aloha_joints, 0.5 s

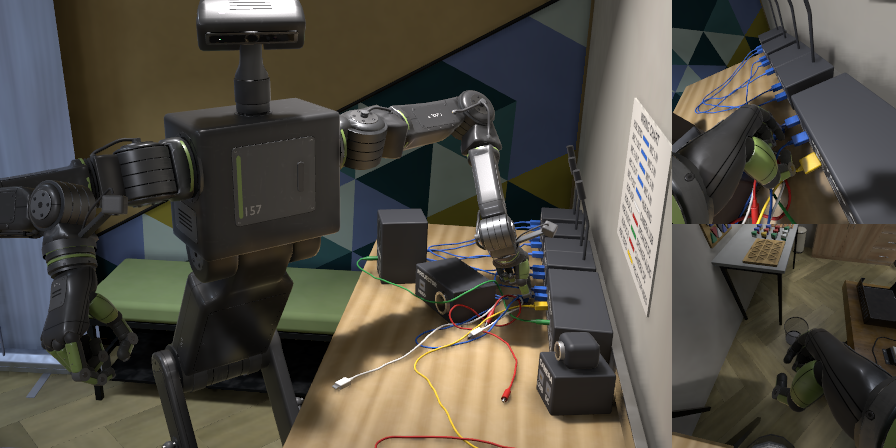R joints 111 95 -100 124 -108 72 -82, 423 -391 290, 29 46 -84, 60 -77 -22, 8, tips 18 31 106, 18 64 108, 6 44 74, -10 40 66, -21 39 60. L joints 73 100 -119 120 -139 86 1, 182 576 51, 22 25 -94, 72 -69 -1, 7, tips 17 -30 107, 18 -62 108, 7 -43 74, -10 -40 66, -21 -39 59. Torso joints 461. Base. Camera 1278 -609 794, -80 50 -35, 53 85 0
[1.279, 1.746, -2.068, 2.102, -2.423, 1.496, 0.011, 0.08, 0.017, -0.030, 0.107, 0.018, -0.062, 0.108, 0.007, -0.043, 0.074, -0.010, -0.040, 0.066, -0.021, -0.039, 0.059, 1.943, 1.651, -1.739, 2.173, -1.887, 1.261, -1.438, 0.08, 0.018, 0.031, 0.106, 0.018, 0.064, 0.108, 0.006, 0.044, 0.074, -0.010, 0.040, 0.066, -0.021, 0.039, 0.060, 0.461, 0.000, 0.000, 0.000]

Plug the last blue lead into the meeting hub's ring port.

[1.290, 1.744, -2.040, 2.135, -2.403, 1.546, 0.010, 0.06, 0.017, -0.032, 0.106, 0.018, -0.062, 0.108, 0.006, -0.043, 0.074, -0.010, -0.040, 0.066, -0.021, -0.040, 0.059, 1.943, 1.652, -1.739, 2.173, -1.887, 1.261, -1.438, 0.08, 0.018, 0.031, 0.106, 0.018, 0.063, 0.108, 0.006, 0.044, 0.074, -0.010, 0.040, 0.066, -0.021, 0.039, 0.059, 0.461, 0.000, 0.000, 0.000]
